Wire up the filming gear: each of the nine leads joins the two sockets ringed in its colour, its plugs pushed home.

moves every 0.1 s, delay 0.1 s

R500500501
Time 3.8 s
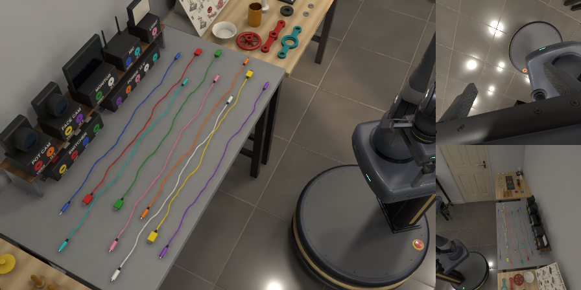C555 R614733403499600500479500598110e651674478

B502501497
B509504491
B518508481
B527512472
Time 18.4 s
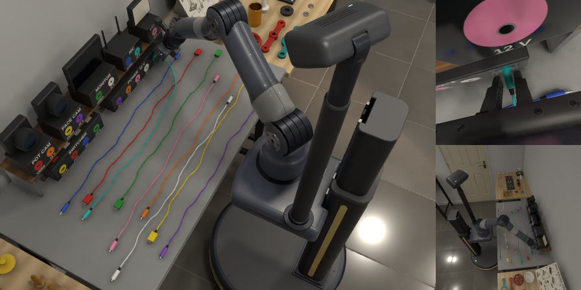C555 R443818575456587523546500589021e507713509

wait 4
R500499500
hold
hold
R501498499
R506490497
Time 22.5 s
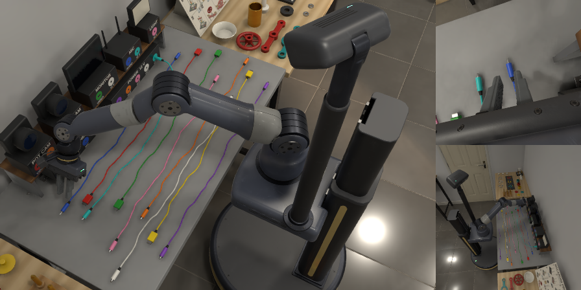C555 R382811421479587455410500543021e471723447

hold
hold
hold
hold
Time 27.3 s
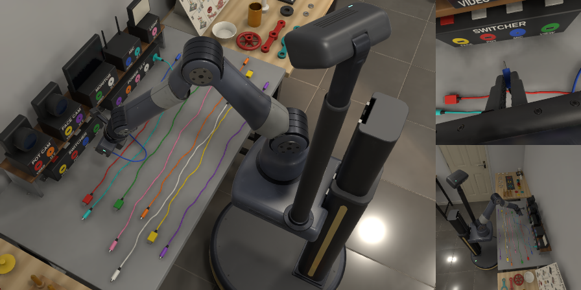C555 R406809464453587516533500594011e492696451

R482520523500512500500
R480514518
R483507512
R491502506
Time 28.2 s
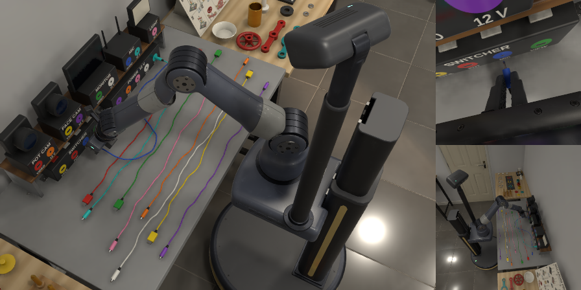C555 R397818473456587523546500589011e482707454

hold
hold
hold
R499499502
R497499503
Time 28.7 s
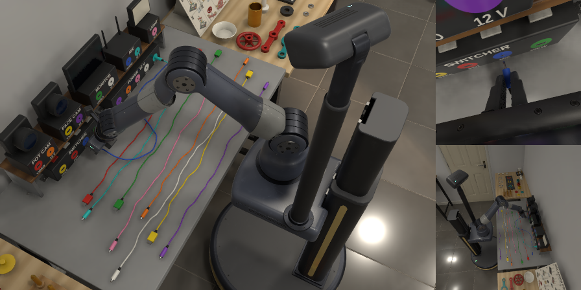C555 R397818473456587523546500589011e482707454

R495499504
R494498504
R494499504
R494499505
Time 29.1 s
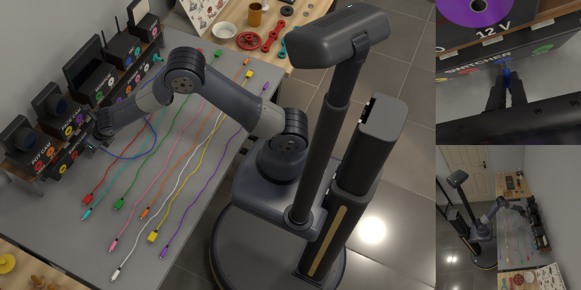C555 R394818475456587523546500589011e481708455

R493498505
R492498505
R491497506
R490497506
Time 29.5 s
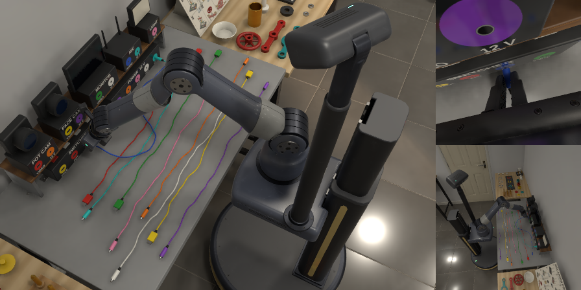C555 R393818476457587523546500589011e480710456

hold
hold
R497498502
R501498500
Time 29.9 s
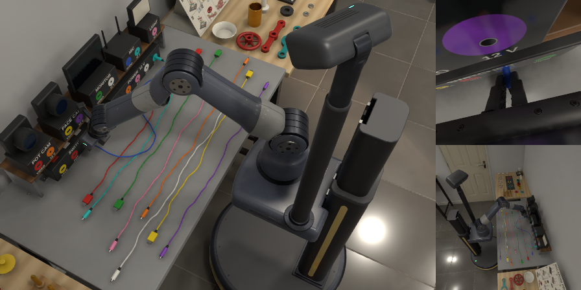C555 R392818476458588522546499589011e479711456

R502499499
hold
R502499500
hold
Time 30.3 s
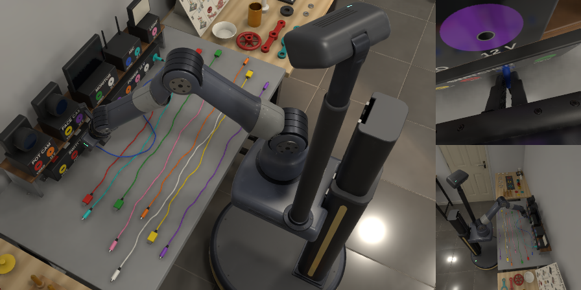C555 R392818476456587523546500589011e480710456

R502499500500500500510
hold
hold
hold
hold
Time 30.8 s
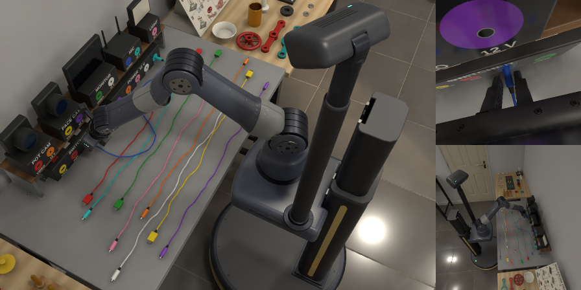C555 R392818476456587523546500589021e480710456

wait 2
R506489498500500501507
R510481495500499501500
R511478489500493500500
R510482484500487500500
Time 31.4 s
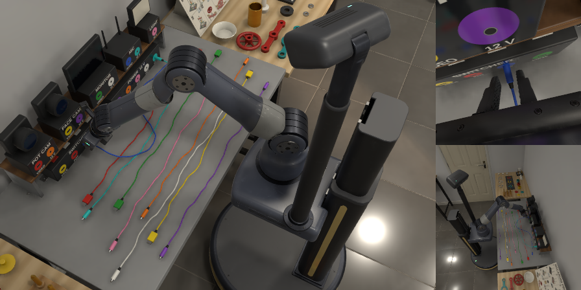C555 R394814475455586523546500589028e483706455

R508487482500484500500
R505492482500482500500
R503495482500482500500
R503496483500482500500
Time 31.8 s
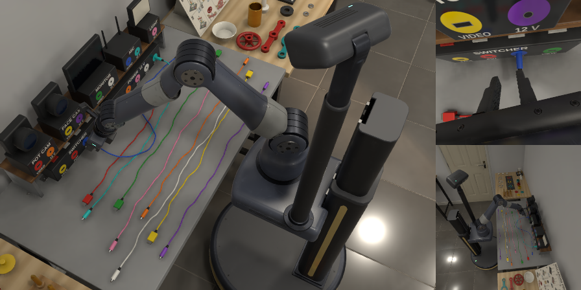C555 R397808468452587514528500596028e488701454

R502498482500481500500
R502498482500481500500
R502499482500481500500
R501499483500481500500
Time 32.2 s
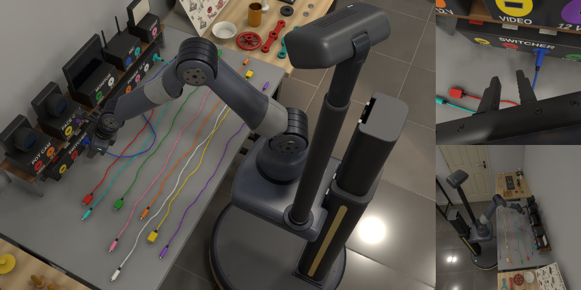C555 R398807459450587499497500600028e489699454

R501500482499481500500
R501500482499482500500
R501501482500481500500
R501501482500481500500
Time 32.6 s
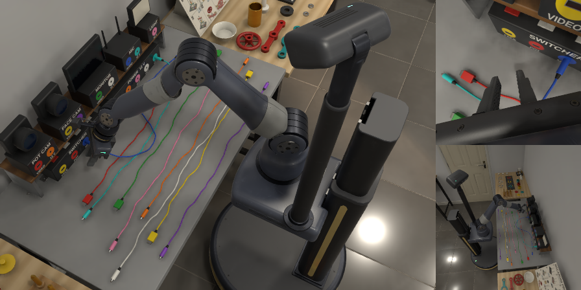C555 R398807451453587484469500595028e488700454

R501501482500481501500
R501500482500482501500
R501500482500482500500
R501501482500481500500
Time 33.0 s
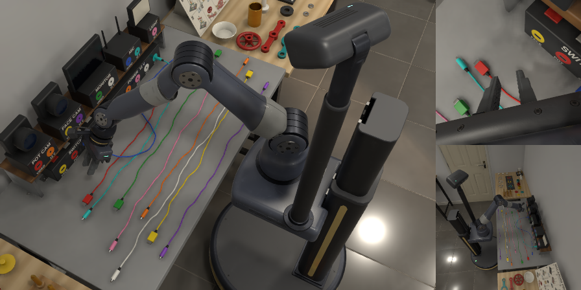C555 R398808443459587472443500582028e486703454

R500501483500481500500
R500501483500482500500
R501502482499482500500
R501503481499483500500
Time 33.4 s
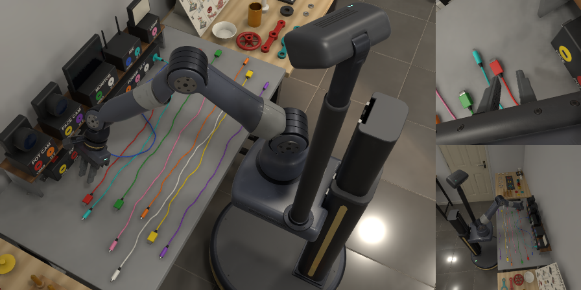C555 R397809436467587463425500566028e482706453

R501507481500488500500
R501511482500493500500
R501508489
hold
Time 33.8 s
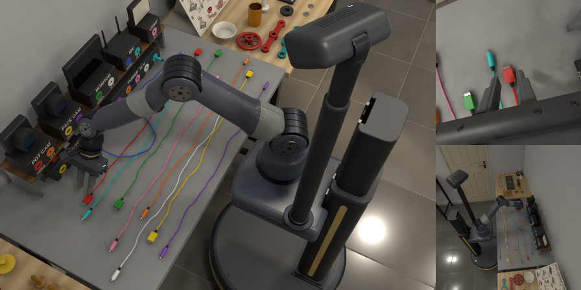C555 R397813426477587456412500547028e478711450

hold
hold
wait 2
R501509500500499500500
R501519499500498500500
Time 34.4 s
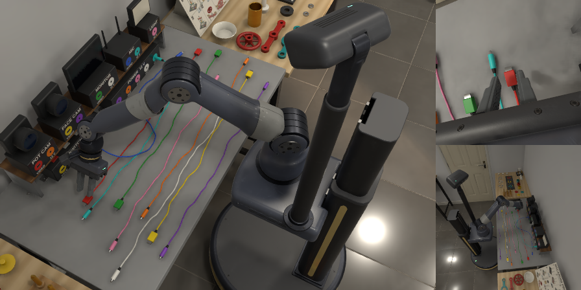C555 R397813426477587456412500547028e478712450

R501521500500498500500
R502517500
R502512500
R501507500
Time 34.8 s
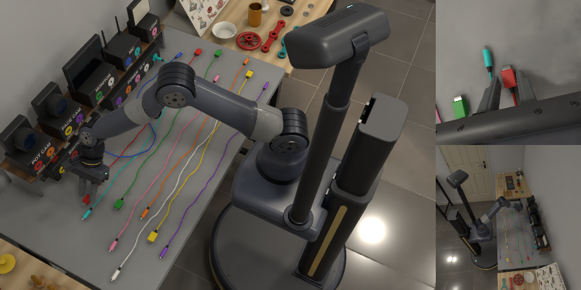C555 R397822425478587455411501545028e475717450

hold
R501500501
R501500501500500501473
hold
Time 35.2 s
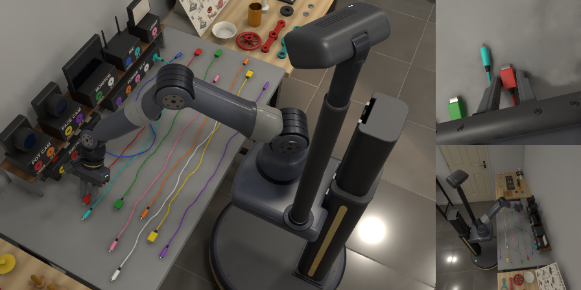C555 R397824425478587455411501545028e474718450

hold
hold
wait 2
R502489500
R502478501500501499500
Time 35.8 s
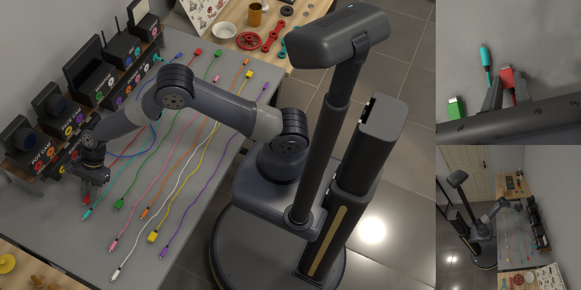C555 R397824425477586455411500545020e474718450

R501471503500506500500
R501472504500512500500
R502476505500516500500
R502480507500517500500
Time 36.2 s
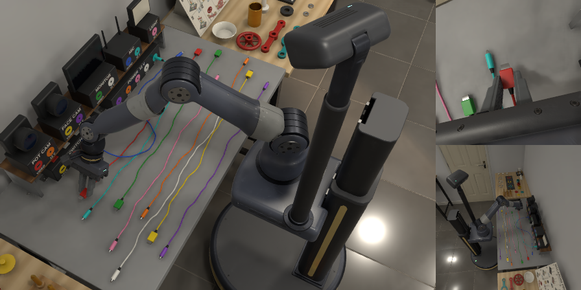C555 R397815426475587457414500551020e479710450

R502483510500518500500
R502486512500518500500
R503488514500518500500
R503489515500518500500
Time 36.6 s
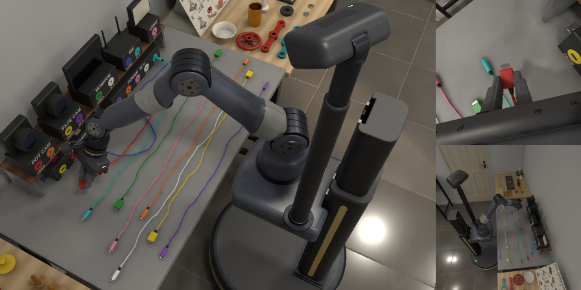C555 R398806430463587466432500574020e485703449

R503492516500518500500
R502494517501518500500
R502496518501518500500
R503499518500518500500
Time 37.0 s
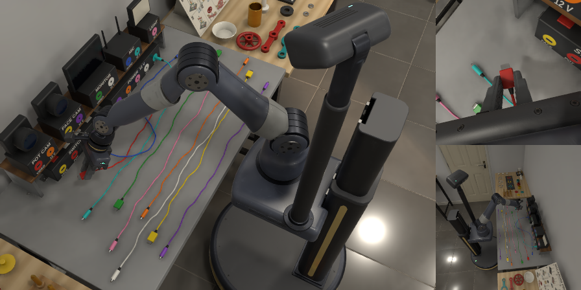C555 R398803437456587478455500589020e490698449

R503502518500518500500
R503504517500518501500
R503507515500518500500
R503509514500518500500
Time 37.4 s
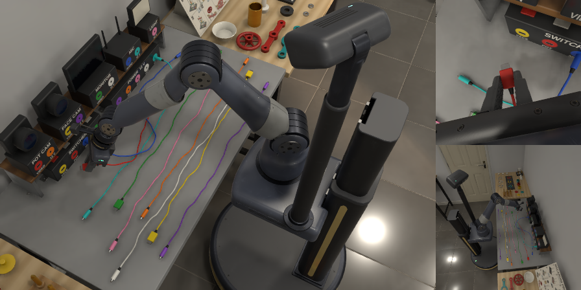C555 R399804444451587491481500598020e491697449

R502511513500518500500
R502513512500518500500
R500513511500518500500
R497512511500518500500
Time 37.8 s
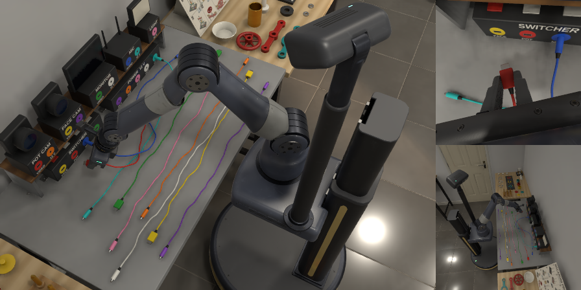C555 R400808450450587502505500600020e489699448

R494511511500518500500
R491509512500518500500
R486509513500516500500
R482509513500513500500
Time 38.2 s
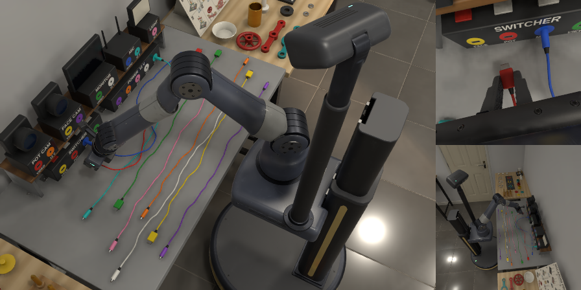C555 R397814455453587518535500594020e484704446

R482507512500508500500
R485504510
R492501506
hold
